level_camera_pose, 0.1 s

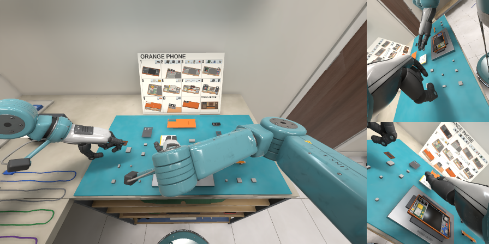R -47 406 198, -9 100 0, 0 0 100, 33, tips 65 96 78, 23 141 100, 4 147 109. L -246 372 214, 0 100 0, -90 0 -43, 13, tips 18 -27 106, 17 -67 108, 7 -43 74. Base. Head 0 46. Camera 467, 0 72 70, 100 0 0
R488602300491600500500500600033t500500500i500500500m500500500 L438593304500600500410500457013t500500500i500500500m500500500 B500500500 E500500

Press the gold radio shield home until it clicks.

R488602300491600500500500600020t493505497i499487511m500493505 Li500499499
